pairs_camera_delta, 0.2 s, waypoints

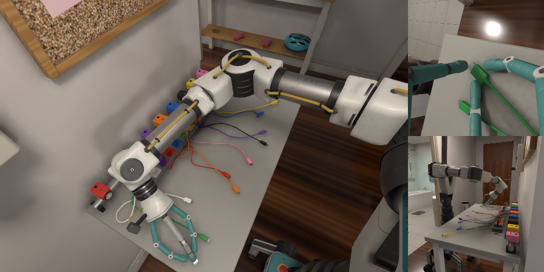R -38 317 598, 51 84 17, -41 6 91, 25, tips 0 -19 200, 17 8 199, -16 8 199. Base. Camera 681, -4 -62 -79

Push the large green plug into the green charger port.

position x=+0 y=+1 z=+1 rotation rx=+0.4 ry=+0.3 rz=+0.1 grip=-4 thumb thumb_x=+0 thumb_y=+3 thumb_z=+0 index index_x=-3 index_y=+0 index_z=+0 middle middle_x=+3 middle_y=+0 middle_z=+0 | base forward=+0 left=+0 turn_left=+0.0
